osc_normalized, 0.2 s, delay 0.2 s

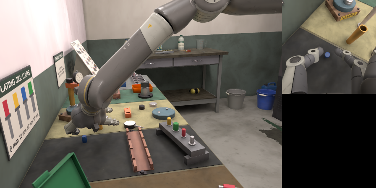R 849 -185 62, 31 -65 -69, -87 -49 8, 31, tips 0 -28 176, 30 123 158, 0 26 178, -30 124 157. Camera 687 592 425, -7 -95 -30, -100 9 -4

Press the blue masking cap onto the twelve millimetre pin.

[0.000, 0.000, 0.000, 0.000, 0.000, 0.000, 0.59, 0.000, 0.000, 0.000, 0.000, 0.000, 0.000, 0.000, 0.000, 0.000, 0.000, 0.000, 0.000]
